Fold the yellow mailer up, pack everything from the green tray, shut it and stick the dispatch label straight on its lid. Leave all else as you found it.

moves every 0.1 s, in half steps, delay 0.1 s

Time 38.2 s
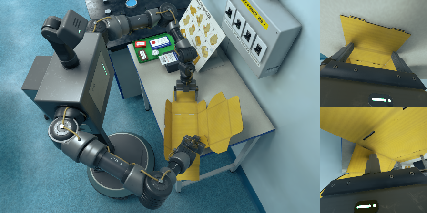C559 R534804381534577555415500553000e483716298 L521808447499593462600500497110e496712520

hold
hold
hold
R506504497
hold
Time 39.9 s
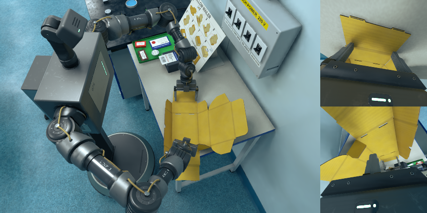C559 R513781366517583553404501528000e473693281 L521808447499593462600500497110e496712520

R387506463483472505500e474472475
R394512464483474505500
R412534472486480505500
R436556480489484502500e493540490
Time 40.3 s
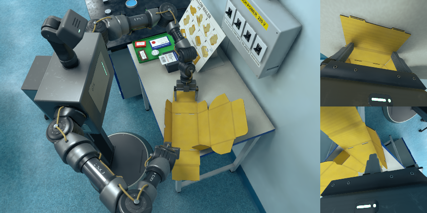C559 R490782359505589546401501510000e469690276 L521808447499593462600500497110e496712520

R462578489e496568496 Le502512493
R487586495e500574503
R503586497
R511572498
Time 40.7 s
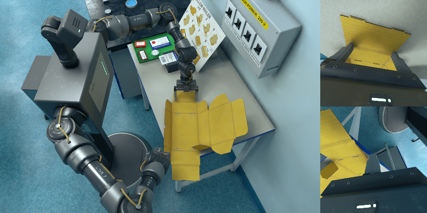C559 R483795357502591542400501505000e468701276 L521808447499593462600500497110e496712520

R528536496
R545502496
R559482500499500501500
R566478507
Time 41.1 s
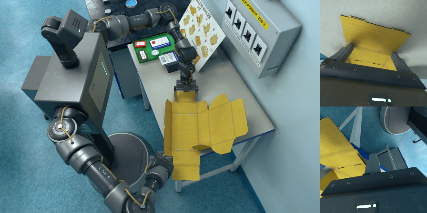C559 R487804356502590543400501505000e469706277 L521808447499593462600500497110e496712520

R569478518
R562482530e535482538
R555488542e538484544
R549494553
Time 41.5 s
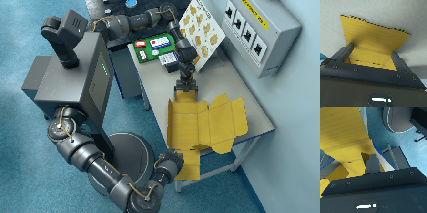C559 R499799359502591542400500505000e475703283 L521808447499593462600500497110e496712520

R533502562
R518508567
R499516566
R483520559
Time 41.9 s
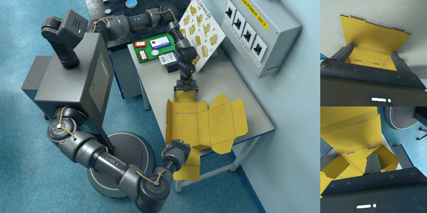C559 R506799372502591542400500504000e484704296 L521808447499593462600500497110e496712520

R475522550
R470522538
R482514522
R495508507
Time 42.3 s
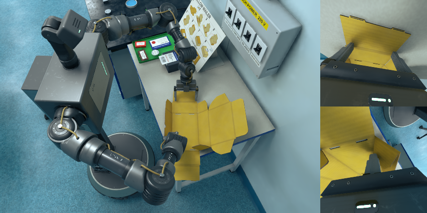C559 R501803381502591542400500505000e486708300 L521808447499593462600500497110e496712520

hold
hold
R503502500
R514502501494500500500e511486517 L500524500501498499460
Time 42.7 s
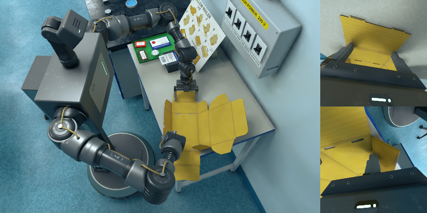C559 R500803382502591542400500505000e486709301 L521808447499592462600500497110e496712520

R534502501482498501500 L500524500501498499460
R554500505472498502500 L500524500501498499460
R562498508467500503500 L501524501501500499460
R562506505466500501500 L501524501501500499460
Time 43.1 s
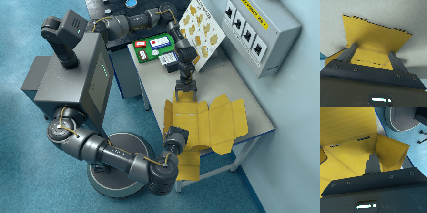C559 R505803382501595532400500504000e491704310 L520808447499593462600500498086e496712520

R555520504469500502500 L504524502501498499460
R541530503476500500500 L503524500501498499460
R527534503486500499500 L503524500501500499460
R514536501 L503524500501500499472
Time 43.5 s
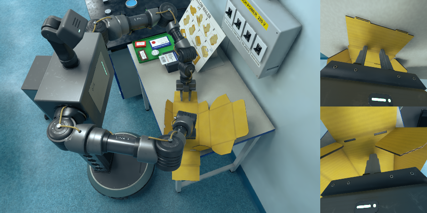C559 R515806383500599512400500504000e496702328 L520808447499593462600500498028e496712520

R507536499497500500500 L503524500
R506530500 L506510503
R506532500 L508484509
L522466512496500501500
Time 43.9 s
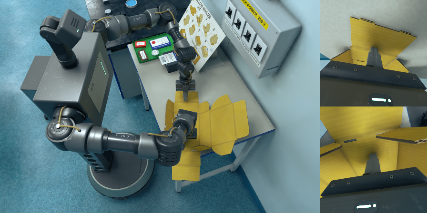C559 R516809383501600508400501504000e497705332 L520808447500593462600499498000e496712520

L544458509489502502500
L565470506484502501500
L588482501483502502500
L601492497486502502500
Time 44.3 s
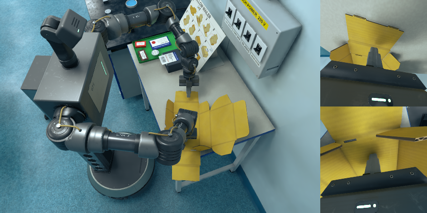C559 R516809383501600508400500504000e497705332 L526801449499590457600500497000e495709523

L601498489490502501500
L593502485
L583504486
L561504490
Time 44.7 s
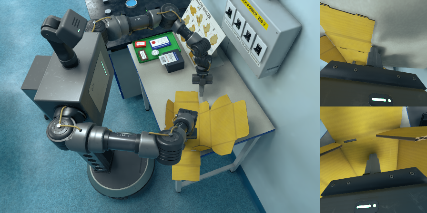C559 R516809383500600507400500504000e497704332 L545799448498586450600500496000e500710513

L533504494
hold
hold
hold
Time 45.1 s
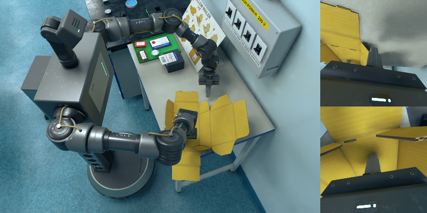C559 R516809383500600507400500504000e497704332 L552799447498587450600500496000e502711506

L507506499
hold
L508508500
L511510500
L513510499
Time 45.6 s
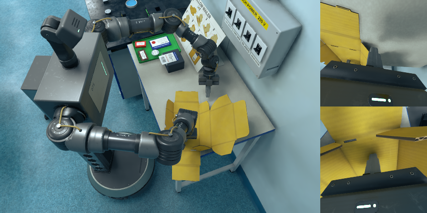C559 R516809383500600507400500504000e497704332 L552799447498587450600500496000e502711506

L511508498
hold
hold
hold
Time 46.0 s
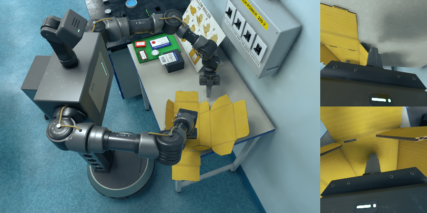C559 R516809383500600508400500504000e497704332 L553800447498587450600500496000e503711505

L515520475
L525534453501502501500
L522538441499504501500
L513528452
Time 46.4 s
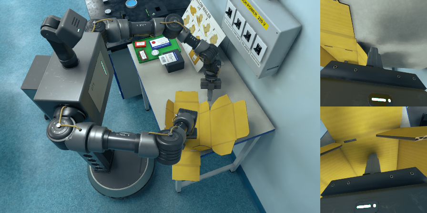C559 R516809383500600507400500504000e497704332 L555804441497587450600500495000e504713499

L487512477494496500500e494506520
L463496496490490501500e477498573
L449482504486484502500e467498601
L441480498486484502500
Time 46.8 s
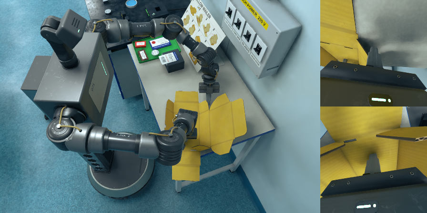C559 R516809383500600508400500504000e497704332 L550802436501583444600499501000e502715505

L441482483484482501500
L449480468484480501500
L457482450487478501500
L467488438494478500500
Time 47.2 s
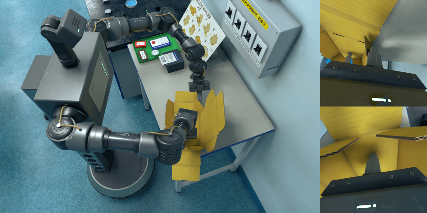C559 R516809383500600507400500504000e497704332 L539798434508578438599500513000e496717517

L479498435497478500500
L491508435497478500500
L507520437499476501500
L518528440499476501500e515526451
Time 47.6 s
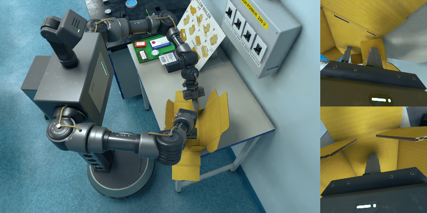C559 R516809383500600507400500504000e497704332 L534798420519577438596500529000e495722516

L529534449500476500500
L531536463500478500500
L522526480
L513512493
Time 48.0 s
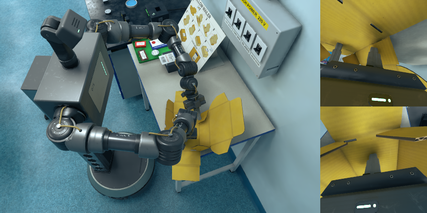C559 R516809383500600508400500504000e497704332 L538804411528577442590500544000e498728506

hold
hold
hold
hold
hold
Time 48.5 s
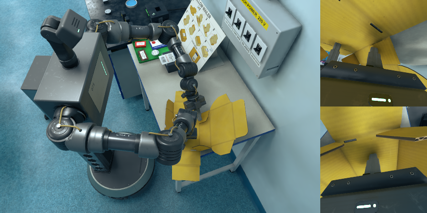C559 R516809383500600507400500504000e497704332 L539804411528576442590500544000e498728505

L508504500
hold
hold
L518478505501506501500
L526452514501512501500
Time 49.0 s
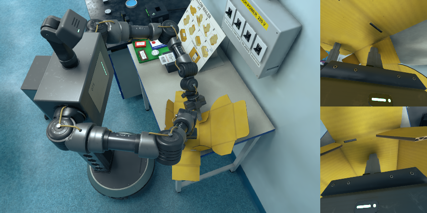C559 R516809383500600508400500504000e497704332 L539804411528576442590500544000e498728505

L517440522501516501500
L492446529503516503500
L459448538506518503500
L432452547508520503500e486448556
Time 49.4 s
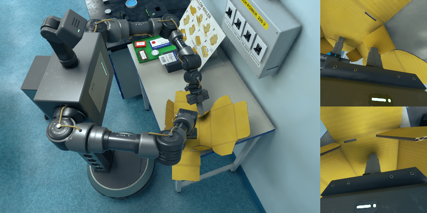C559 R516809383500600508400500504000e497704332 L540792415522577441594500535000e499720510

L411458554511522503500e482446557
L404466555513522505500
L399480552515524505500
L395492548517526504500
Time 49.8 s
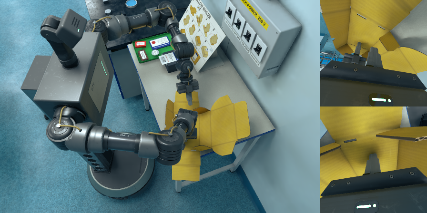C559 R516809383500600507400500504000e497704332 L522782426513582444598499521000e495710521

L392502548518528505500
L396512547518528505500e489482521
L409532540517524504500e494498511
L429554530513518502500e496520504
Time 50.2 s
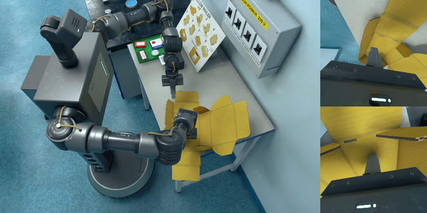C559 R516809383500600507400500504000e497704332 L500781436502588453600499503000e492705528

L458576517507510502500
L481590509
L497592503
L506584503501500501500
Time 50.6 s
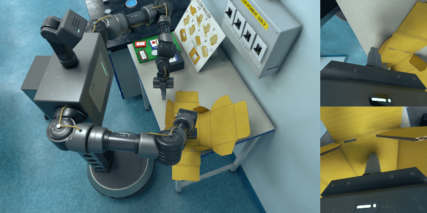C559 R516809383500600508400500504000e497704332 L488794440498591458600499494000e490713528

L525548504
L545510502
L562484497e515474489
L567478490e521470481
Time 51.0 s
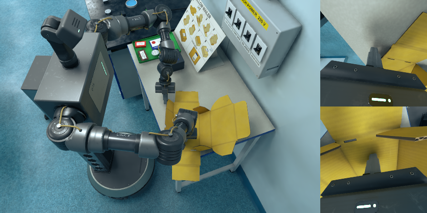C559 R516809383500600507400500504000e497704332 L493804441498591458600500494000e490718527

L567476479e525474471
L565478467e528480463
L557484453
L548490443
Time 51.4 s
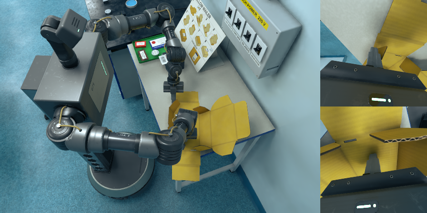C559 R516809383500600507400500504000e497704332 L505799436498591458600500494000e496714520

L532500435
L518508431
L499516433
L483522437
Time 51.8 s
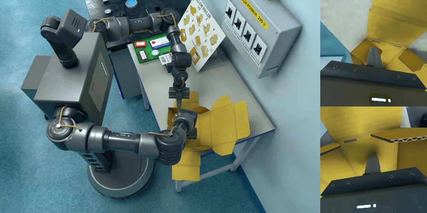C559 R516809383500600507400500504000e497704332 L510798425498591458600500494000e500715510

L474528451
L472528463
L482520481
hold
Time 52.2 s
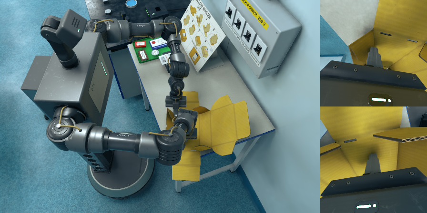C559 R516809383500600508400500504000e497704332 L504802414498591458600500494000e502720501

hold
hold
L502480509e504476510
L502454517500502503500
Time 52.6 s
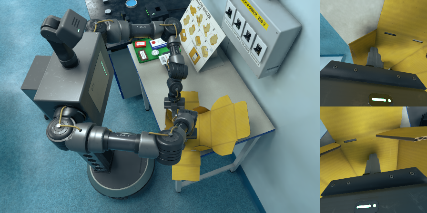C559 R516809383500600507400500504000e497704332 L503803414498591458600500494000e502721501

L510436526504502502500
L521436529510502502500
L544440530521502499500
L565448530530500500500
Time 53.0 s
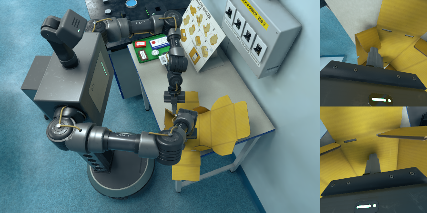C559 R516809383500600507400500504000e497705332 L504790419497593462600500493000e504707503

L578456526538500503500
L580466525544502509500e524424405
Re499514501 L573478517542502513500e519430388
L562490508535502514500e510444387
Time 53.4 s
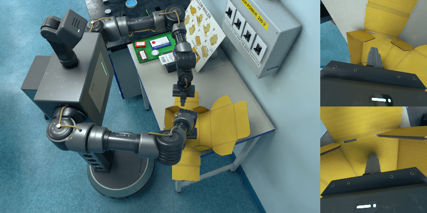C559 R516809383500600507400500504000e497705332 L516781424495599484600504493000e508695492

L541498503521500508500e503466424
Le500486467
L510504502503500500500
hold
